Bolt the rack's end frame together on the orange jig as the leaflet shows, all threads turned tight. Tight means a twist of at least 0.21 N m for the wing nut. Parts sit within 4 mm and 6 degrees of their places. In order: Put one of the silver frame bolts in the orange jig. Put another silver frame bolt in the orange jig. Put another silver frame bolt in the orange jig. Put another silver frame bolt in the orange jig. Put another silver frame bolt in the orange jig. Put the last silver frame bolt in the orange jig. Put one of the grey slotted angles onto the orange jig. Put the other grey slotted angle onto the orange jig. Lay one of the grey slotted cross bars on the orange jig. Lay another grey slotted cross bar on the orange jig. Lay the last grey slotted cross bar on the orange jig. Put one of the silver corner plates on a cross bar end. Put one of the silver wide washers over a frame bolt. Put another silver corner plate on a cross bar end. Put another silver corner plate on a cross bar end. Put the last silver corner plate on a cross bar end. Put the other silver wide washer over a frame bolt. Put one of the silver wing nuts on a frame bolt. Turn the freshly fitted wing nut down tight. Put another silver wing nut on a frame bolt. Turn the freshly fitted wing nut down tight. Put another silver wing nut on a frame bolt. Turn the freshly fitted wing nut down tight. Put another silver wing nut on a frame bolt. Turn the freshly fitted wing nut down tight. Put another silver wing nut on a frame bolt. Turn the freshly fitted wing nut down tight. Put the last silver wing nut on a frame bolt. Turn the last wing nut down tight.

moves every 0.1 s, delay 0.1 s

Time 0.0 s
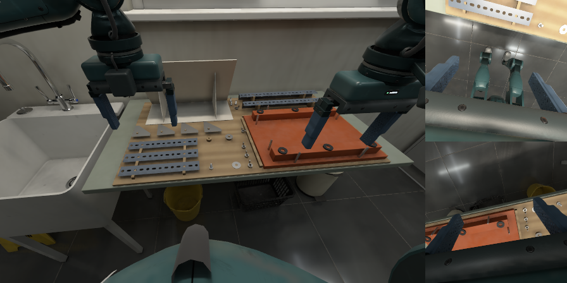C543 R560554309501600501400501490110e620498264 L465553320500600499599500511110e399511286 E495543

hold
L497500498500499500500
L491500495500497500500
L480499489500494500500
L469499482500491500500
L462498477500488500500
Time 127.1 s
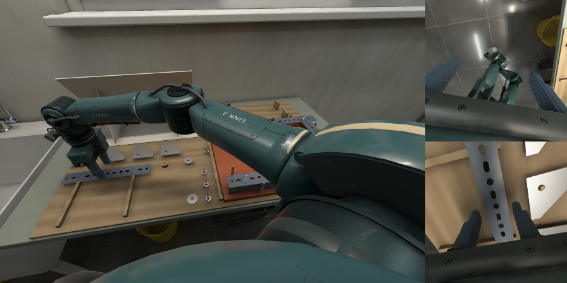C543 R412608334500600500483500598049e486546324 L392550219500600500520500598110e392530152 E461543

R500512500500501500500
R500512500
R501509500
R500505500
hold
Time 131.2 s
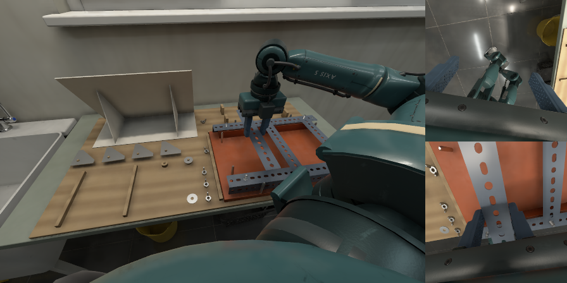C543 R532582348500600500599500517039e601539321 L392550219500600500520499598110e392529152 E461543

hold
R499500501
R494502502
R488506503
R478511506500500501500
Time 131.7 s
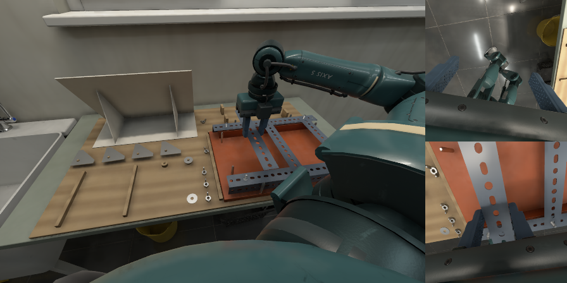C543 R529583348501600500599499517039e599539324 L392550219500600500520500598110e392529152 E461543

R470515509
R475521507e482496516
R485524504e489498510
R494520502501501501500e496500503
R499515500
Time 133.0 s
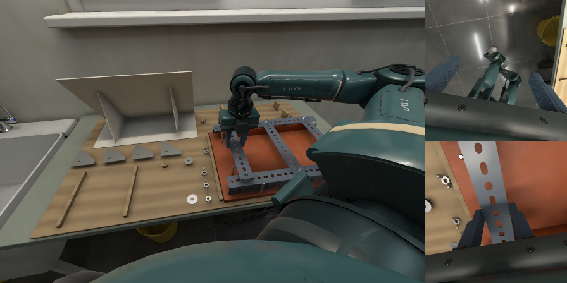C543 R519597352499600501599501516039e591539331 L392550219500600500520500598110e392530152 E461543

R500503501500499500500
R500504500
R500504500
R500504500
R500505500
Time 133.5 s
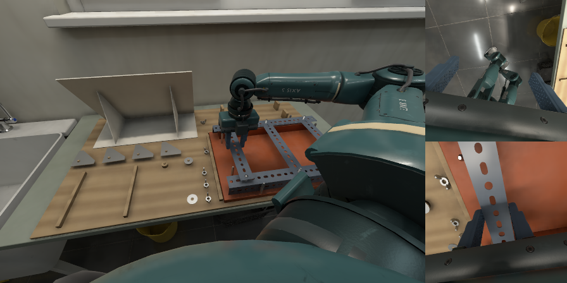C543 R519599352499600501599501517039e591539331 L392550219500600500520500598110e392530152 E461543

R500505499
R500504499
R500504500
R500504500
R500504500
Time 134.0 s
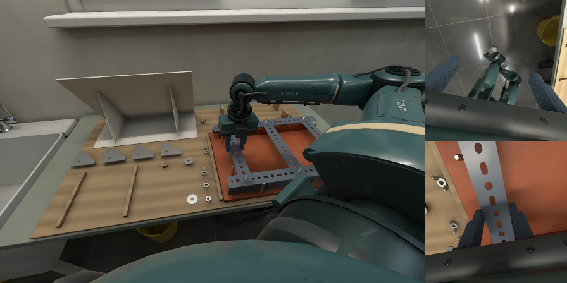C543 R519602352499600501599501517039e591539331 L392550219500600500520500598110e392530152 E461543

hold
hold
hold
R500501500500500500510
R500501500500500500507
hold
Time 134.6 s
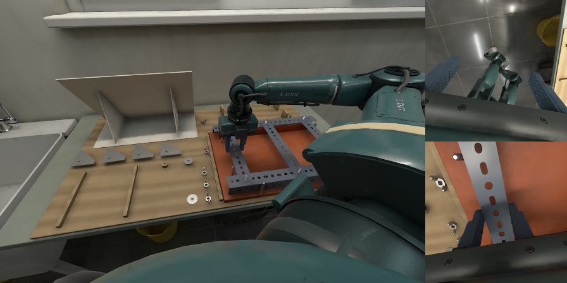C543 R519602352499600500599501517046e590539331 L392550219500600500520500598110e392530152 E461543

hold
hold
hold
R499492500
R497485500500497500500
R487486501500486500500
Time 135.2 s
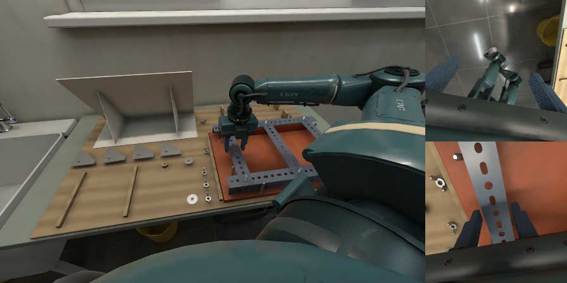C543 R518600352499600500598501517046e590539331 L392550219500600500520500598110e392530152 E461543

R476491501500475500539
R471496501500469500500
R469499501500466500500
R469501501500466500500e471496516
R469502501500467500500e470495515
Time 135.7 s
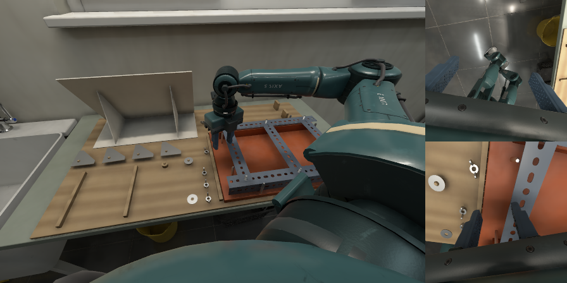C543 R505597352500600500577500564049e577538340 L392550219500600500520500598110e392530152 E461543

R468502501500466500500
R468503501500466501500
R469504501500466501500
R469504501500466501500
R469504501500467500500
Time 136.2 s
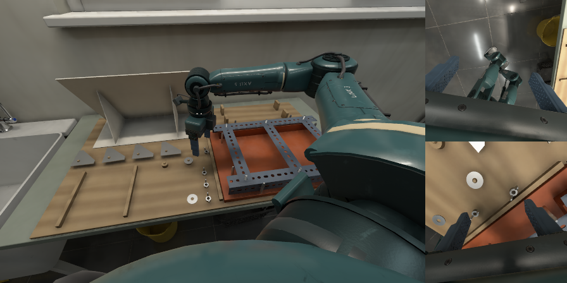C543 R487598353500600499523501597085e560537346 L392550219500600500520500598110e392530152 E461543

R469503501501467500500
R469503501501466501500
R469504501500466501500e470499503
R469504501500466500500
R469503501500466500500
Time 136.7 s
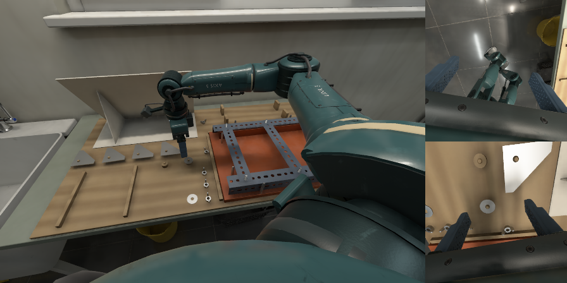C543 R470600353500600500460500591085e542538348 L392550219500600500520500598110e392530152 E461543

R469504501500467501500
R469504501500467501500
R469504501500466501500
R469504501500466501500
R469505501501466500500
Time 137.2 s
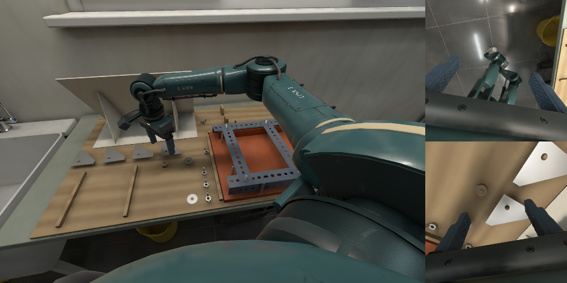C543 R453602353500600499413500549085e525540346 L392550219500600500520500598110e392530152 E461543

R469506501501466500500
R470507501500467501500
R473508501500470501500
R481508501500478501500
R488507500501487500500
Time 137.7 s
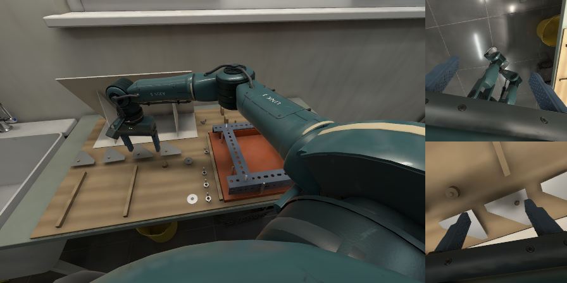C543 R437606354500600499400500491085e510543341 L392550219500600500520500598110e392530152 E461543

R495505500501494500500
R499502500
hold
hold
R500504501
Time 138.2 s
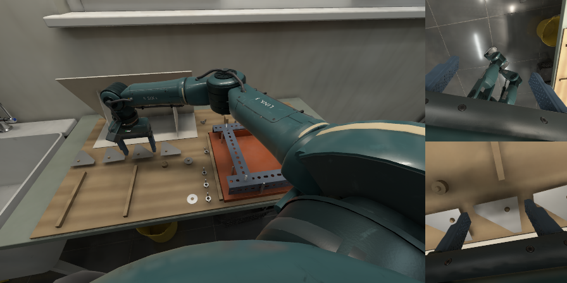C543 R435607354500600500401500483085e508544340 L392550219500600500520500598110e392530152 E461543

R500508501
R500512501
R500512501
R500509500
R500505500
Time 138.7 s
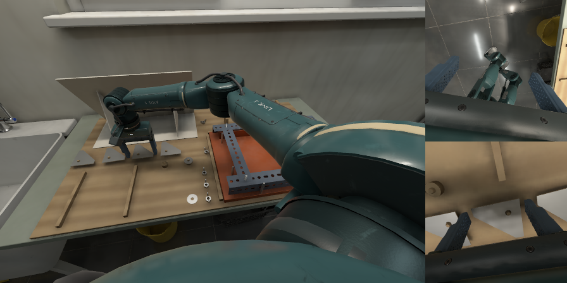C543 R435612354500600500401500483085e507547340 L392550219500600500520500598110e392530152 E461543

hold
hold
R500500500500500500460
R500500500500500500460
R500500500500500500460
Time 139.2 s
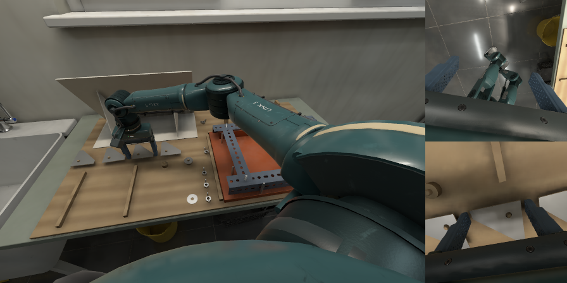C543 R435613354500600500401500483077e507547340 L392550219500600500520500598110e392530152 E461543

R500500500500500500490
R500500500500500500490
R500500500500500500490
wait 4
R500492500
R501484500500501500500
R506477499500504500500
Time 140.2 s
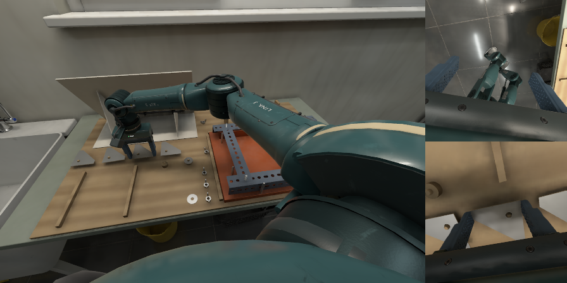C543 R435611354500600500401500483074e508545340 L392550219500600500520500598110e392530152 E461543

R512474499500510500500
R524478498499520500500
R535485497499528500500
R541491496500532500500e542490512 Le500500500
R542494496500533499500
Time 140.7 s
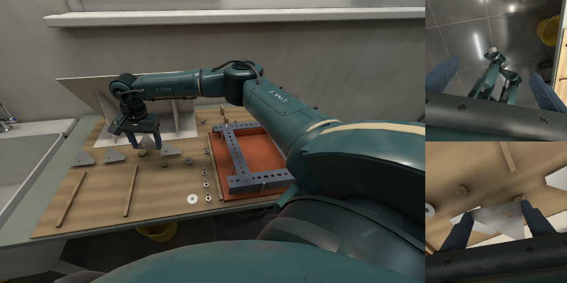C543 R447600353499600500402499518074e524539346 L392550219500600500520500598110e392530152 E461543

R542496496499534499500
R541496496499534500500
R541496496500533500500
R541496496500533499500
R541497496500533499500
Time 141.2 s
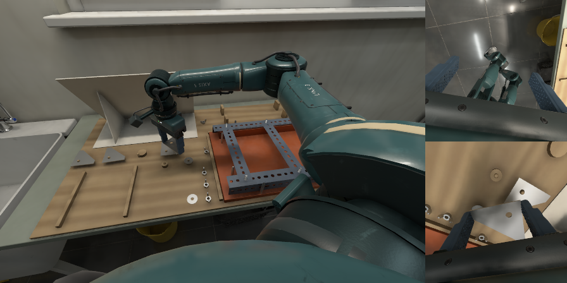C543 R470598351499600500432499573074e547537348 L392550219500600500520499598110e392530152 E461543

R541497496500533499500
R541496496500533500500
R541496496500534500500e539497489
R541496496499534499500e540496486
R541497496499533499500
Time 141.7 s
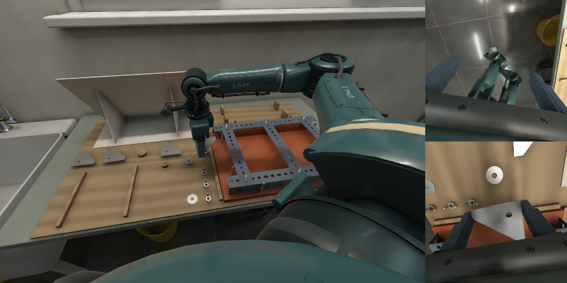C543 R493597349500600501489499599074e570537343 L392551219500600500520500598110e392531152 E461543

R541497496500533499500
R541496497500533500500
R541497497500533500500
R541497496500533499500
R541496496500533499500
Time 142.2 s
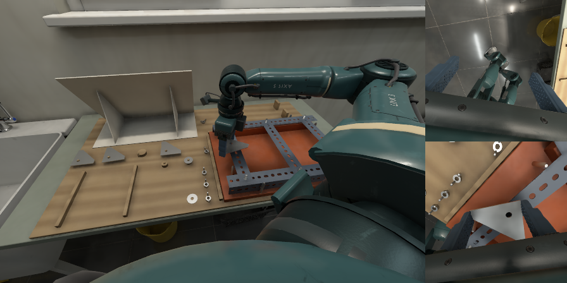C543 R516594347499600500550500587074e591538331 L392550219500600500520499598110e392529152 E461543

R542496496500533499500
R542497496500533499500
R541497496500533500500
R541497496500533500500
R541496496500533499500
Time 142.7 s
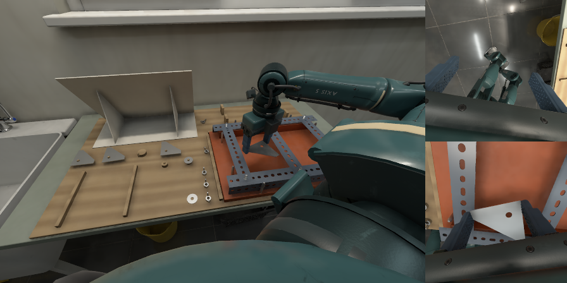C543 R539593345499600500592500540074e608541311 L392550219500600500520500598110e392529152 E461543

R541496496500533499500e518507463
R541497496500533500500e516507462
R541497496500532500500e512506464
R542496496500532499500e509506466
R542496496500533499500e508504466
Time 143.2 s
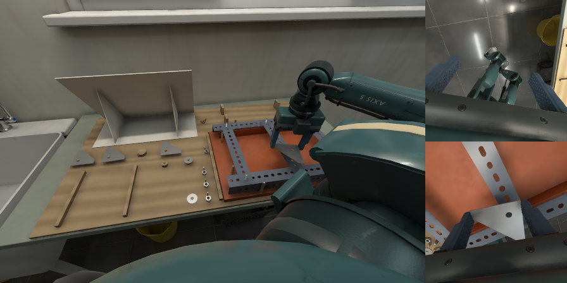C543 R562591343500600500597500478074e617544290 L392550219500600500520499598110e392529152 E461543

R541497496500533499500e507503467
R541497496500533499500
R541497496500533500500e503490473
R542497496500533500500
R541498496501532499500
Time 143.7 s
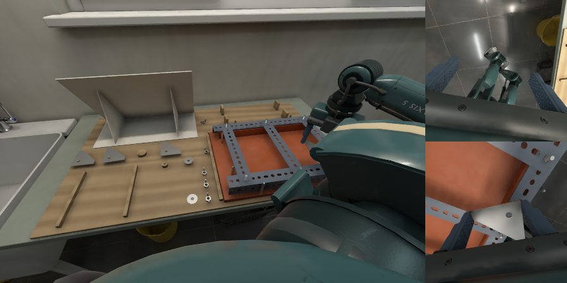C543 R585589341500600500565500424074e620542274 L392550219500600500520500598110e392530152 E461543

R539500496501531499500
R536502497500529500500e499503486
R527504498500521500500
R516506499500512499500
R507504499500506499500
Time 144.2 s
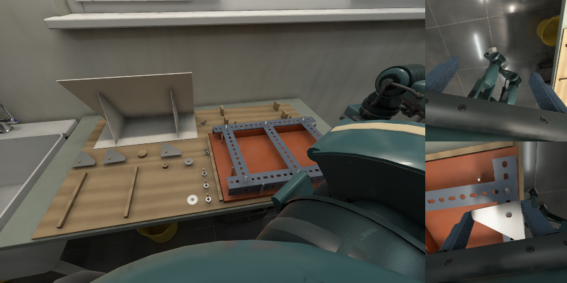C543 R603592339500600500520500402074e619544267 L392551219500600500520500598110e392531152 E461543

hold
hold
R503504500
R507508501
R509511501
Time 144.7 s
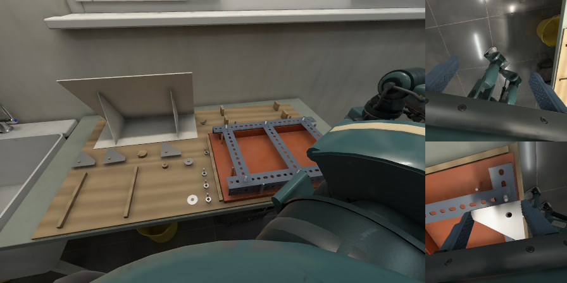C543 R605594339500600500517500401074e619544266 L392551219500600500520500598110e392531152 E461543

R508512501
R505510500
R502507500
R500507500
R500508500
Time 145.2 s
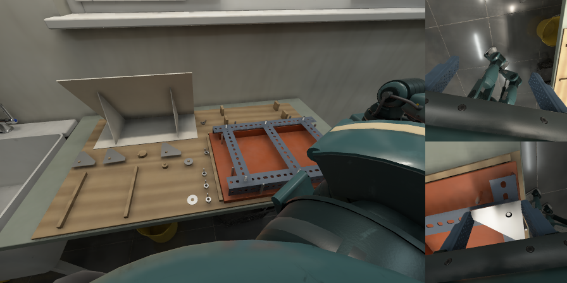C543 R608600340500600500517500401074e619545266 L392551219500600500520500598110e392531152 E461543

R500508500
R500507500e500504499
R500504500e500504499
Re500502499
hold
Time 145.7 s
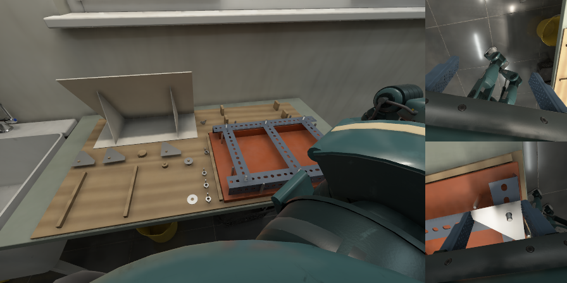C543 R608602340500600500517500401074e619546266 L392551219500600500520499598110e392530152 E461543

hold
R500501500500499500510
R500501500500499500508
hold
hold
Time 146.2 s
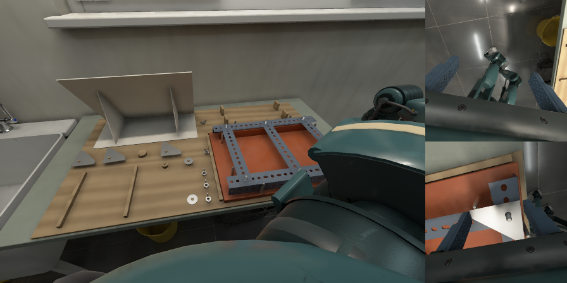C543 R608602340500600500518500402082e619546266 L392551219500600501520499598110e392530152 E461543

hold
hold
R500493500
R499483500
R496469500499499500500
R491459501500496500460e501492505
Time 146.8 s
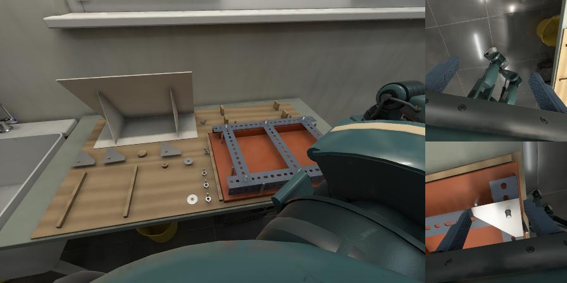C543 R607597340500600500518500402082e619543266 L392551219500600500520500598110e392530152 E461543

R476460503500489500460e501487511
R461469504499483500460e501482516 Le500499499
R451483504499478501467
R447496504499475501500
R446504504500475500500
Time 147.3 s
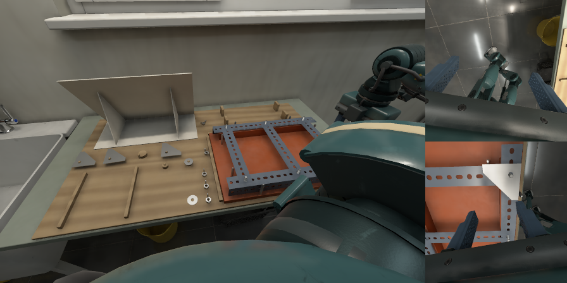C543 R589582341500600500545500411051e620538276 L392552219500600500520500598110e392531152 E461543

R446509504500475500500
R446511504500475501500e494503538
R446511504500475501500e491504542
R446510505500475501500e487500545
R446510504499475501500e483501549
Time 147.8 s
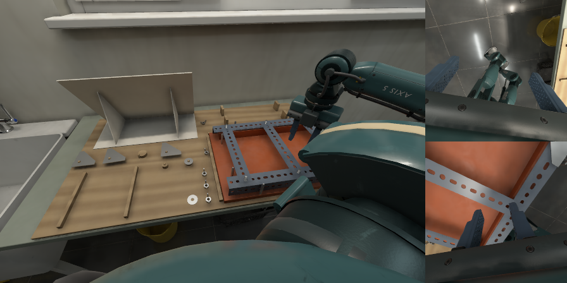C543 R559586343501600500582500442041e615538298 L392551219500600500520500598110e392531152 E461543

R447511504499476501500
R446511504500476501500
R446511504500475501500
R446510504500475501500
R447510504500475501500
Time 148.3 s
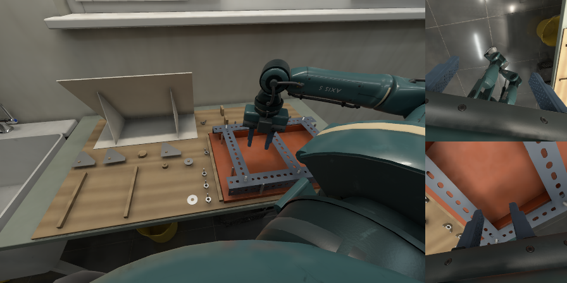C543 R530592345500600500599500486041e598539324 L392551219500600500520500598110e392531152 E461543

R447511504500475500500
R447511504500476501500
R447511504500476501500
R447511504500475501500e449503526
R448513504500476501500e449503521
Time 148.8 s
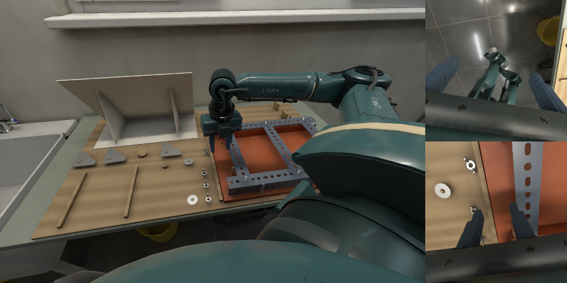C543 R500598347501600499594500533041e571542342 L392551219500600500520500598110e392531152 E461543

R451517504501478501500e454509515
R458521503501480501500e458512510
R472520502500487501500e473509505
R487516501500494500500
R496508501
